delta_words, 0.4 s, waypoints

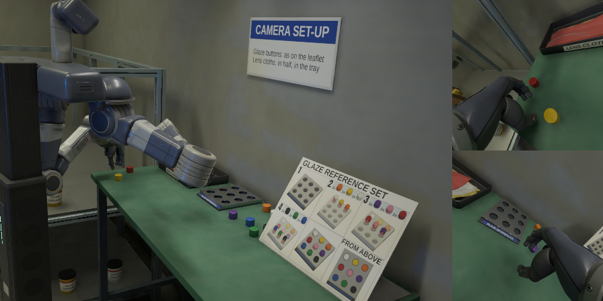R -71 509 1431, 6 100 6, 88 -8 48, 44, tips 15 17 124, 23 76 125, 6 76 125, -10 40 66, -22 39 59. L -445 568 1780, 7 100 5, -23 6 -97, 37, tips 15 -21 124, 24 -73 125, 7 -72 125, -10 -40 66, -22 -39 59. Base. Camera 627, 2 26 97, 100 -6 0

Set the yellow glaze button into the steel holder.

R right 0t500500500i500501500m500500500r500500500l500500500 L right 17 down 6 near 31 tipaway 0 open 7t500504500i500497500m500496500r500500500l500500499 B500500500
